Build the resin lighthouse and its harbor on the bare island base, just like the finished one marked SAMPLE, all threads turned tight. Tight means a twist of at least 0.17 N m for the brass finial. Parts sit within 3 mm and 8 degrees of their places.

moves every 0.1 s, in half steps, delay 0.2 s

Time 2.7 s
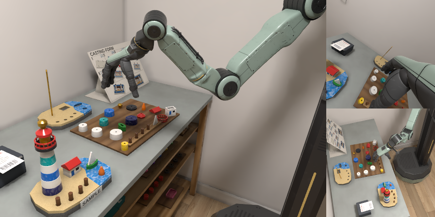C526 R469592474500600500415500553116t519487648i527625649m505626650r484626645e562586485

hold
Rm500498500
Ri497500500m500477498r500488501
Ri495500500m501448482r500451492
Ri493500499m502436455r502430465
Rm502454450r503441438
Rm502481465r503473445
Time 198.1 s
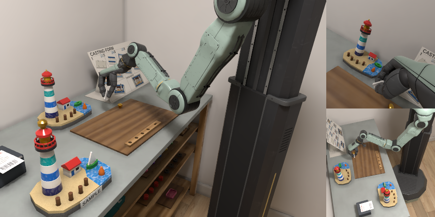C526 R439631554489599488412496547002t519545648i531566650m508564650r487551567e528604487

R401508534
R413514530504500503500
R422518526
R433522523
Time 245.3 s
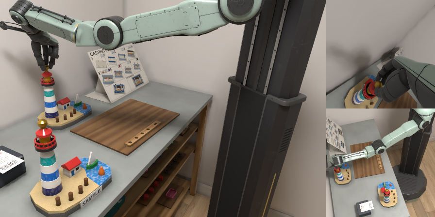C526 R382593533500600500515500599016t519537648i531573650m508572650r486552568e463545478

R500500500500454500500i500501500m500501500
R502500499500446500500t500500499i500501500m500501500
R502500499500442500500t500497500i500504500m500504500
R502500499500438500500t500495500i500506500m500507500r500498504
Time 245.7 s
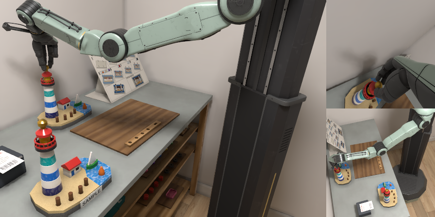C526 R381593534500600500491500600020t519535649i532574650m508574650r486552568e468557479

R501502502500432500500m500506499r500497507
R501502502498428501500t500499500m500503499r500497508
R501500502497426499500i499500499r500499506
R501500502498426501500m500499500r500499505
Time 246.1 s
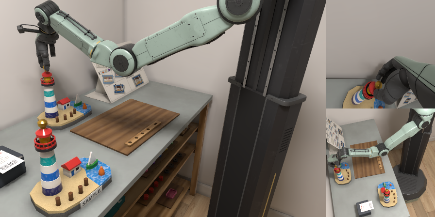C526 R381593533500600501445499584030t519531648i532579650m508580650r487550572e476568482

R500502500498426501500
R500500500498426501500
R501498502498428501500
R501500502497428499500
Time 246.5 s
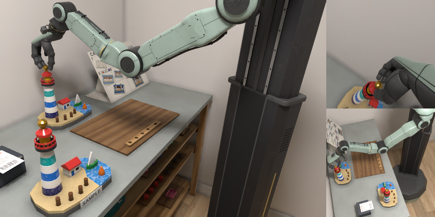C526 R381594534500600501409500540029t519532648i531579649m508580649r487548579e481571490

R500500500497430499500
R500500500498442501500
R502500499498456501500
R502498499498464501500
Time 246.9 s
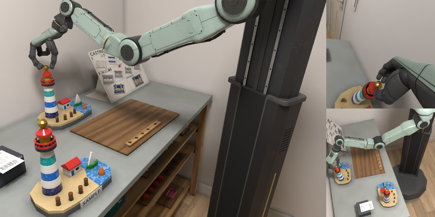C526 R381593534500600501401500486029t519532648i531579649m508580649r487548579e480561499

R500498500499466498500
R500500500499466498500
R500500500500476500500
hold
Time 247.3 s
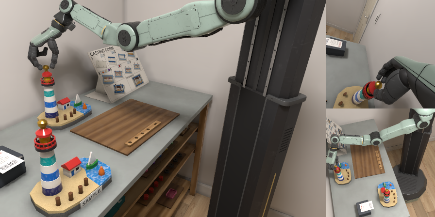C526 R381593534500600500412500453029t519532648i531579649m508580649r487548579e476545506

hold
hold
hold
R500500500500502500500t500501500i500499500m500499500
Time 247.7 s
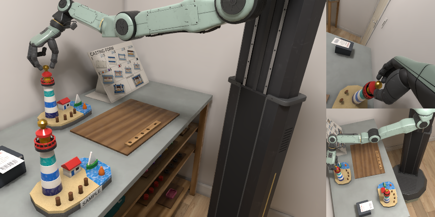C526 R381593534500600500415500447029t519532648i531579649m508580649r487548579e475543506

R500500500500504500500t500504500i500497500m500496500
R500500500500508500500
R502498499500512500500t500504500i500497500m500496500
R501500497500522500500t500503500i500497500m500496500
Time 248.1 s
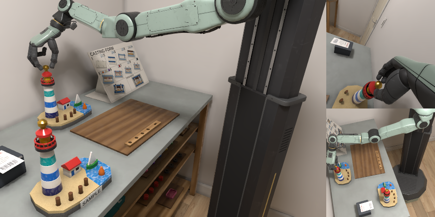C526 R381593534500600500415500448027t519533648i531578649m508578649r487548579e476544506

R499500498498536501500t500503500i500496500
R500500500500548500500t501501500i500501500m501500500
R502500499500558500500t502511497i499497499m500497498r500501498
R501502497500562500500t503520493i499492497m499492496r500500496
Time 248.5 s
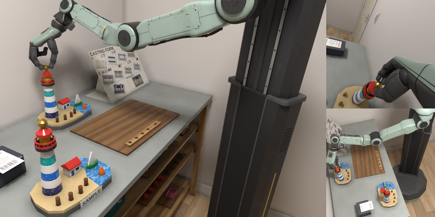C526 R381593534500600500407500464020t518536649i531575650m508574650r487548579e478554503

R499500498500564500500t504524492i498489497m499490496
R499500498502568499500t504522493r500500497
R498500496502572499500t504522493i498488497m500491497r500500497
R497500499502574499500r500500497
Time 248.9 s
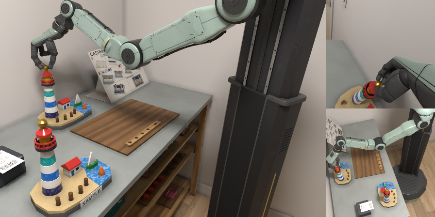C526 R382593534500600499401500517016t519539648i531575649m508572648r487548576e482569493

R497500499502574499500r500501497
R497500499502576499500i498490496r500501497
R497500499501576497500t504521493m500492497r500501497
R497500499501574497500t504520494m500493497r500501497
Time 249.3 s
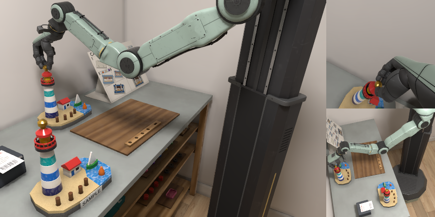C526 R382593534499600500422500562015t518539648i531574650m508572649r487549572e480571486

R497500499502572499500t504520493
R497500499502560499500t504522493m500492497r500501498
R497500499501546497500r500502499
R498500501499538498500
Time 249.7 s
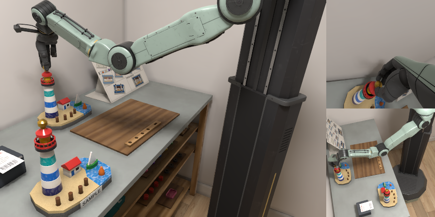C526 R382593533499600500468500595016t518538648i530574649m508572649r487550569e473564480

R498500501500536500500
R498500501500538500500
R498500501499534498500
R498500501499518498500
